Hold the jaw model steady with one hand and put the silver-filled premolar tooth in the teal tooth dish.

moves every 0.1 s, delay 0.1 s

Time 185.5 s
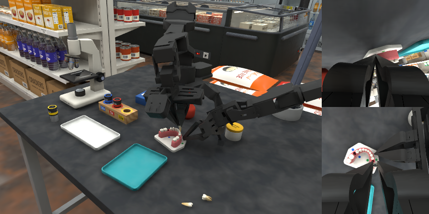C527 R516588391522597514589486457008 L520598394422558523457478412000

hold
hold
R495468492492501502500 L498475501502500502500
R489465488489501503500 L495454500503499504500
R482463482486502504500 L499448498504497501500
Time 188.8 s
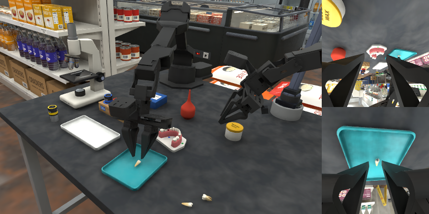C527 R489598370490593465589492454029 L542577387438577518471500404041

R504427505494500501500
R506421512
R507420518
R508428520
R507438519
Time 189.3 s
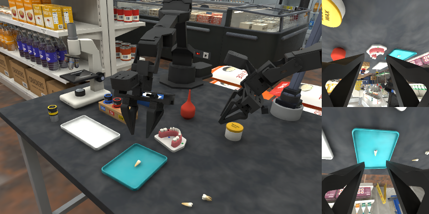C527 R490581375490593464589492454040 L542577387438577518471500404041

R506451513
hold
hold
hold
hold
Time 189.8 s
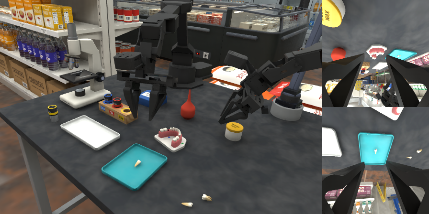C527 R491576378490593464589492454040 L542577387438577518471500404041

hold
hold
hold
hold
hold
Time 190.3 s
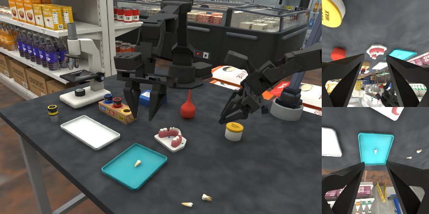C527 R491576378490593464589492454040 L542577387438577518472500404041

hold
hold
hold
hold
hold
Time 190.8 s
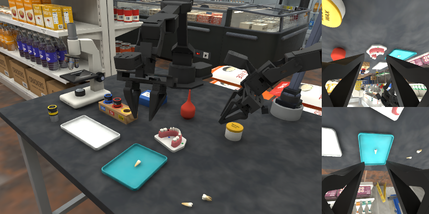C527 R491576378490593464589492454040 L542577387438577518472500404041

done
